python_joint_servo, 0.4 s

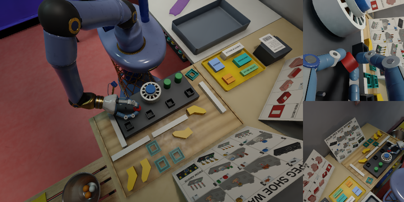R joints 50 50 -9 114 64 84 -108, 401 -144 84, 49 80 -34, 82 -30 48, 23, tips 0 -23 147, 11 7 142, -19 13 147. Torso joints 519. Base. Camera 670 -166 726, -37 14 -92, 48 87 -6
arm.servo_j([0.872, 0.878, -0.161, 1.983, 1.114, 1.462, -1.891])
arm.gripper.move(0.023)
arm.move_thumb(0.000, -0.023, 0.147)
arm.move_index(0.011, 0.007, 0.142)
arm.move_middle(-0.019, 0.013, 0.147)
torso.move(0.519)
base.move(0.000, 0.000, 0.000)

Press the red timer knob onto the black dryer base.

arm.servo_j([0.871, 0.890, -0.160, 1.980, 1.118, 1.451, -1.900])
arm.gripper.move(0.008)
arm.move_thumb(0.000, -0.013, 0.143)
arm.move_index(0.010, 0.006, 0.142)
arm.move_middle(-0.012, -0.001, 0.141)
